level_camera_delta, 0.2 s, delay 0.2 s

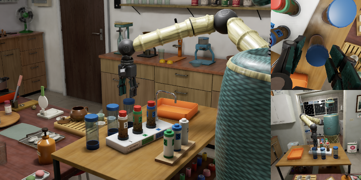R -44 517 1636, 0 100 0, -83 0 55, 53. Base. Camera 1616, 0 29 96, 100 1 0

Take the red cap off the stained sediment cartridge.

R490495398500500500500 B500500500
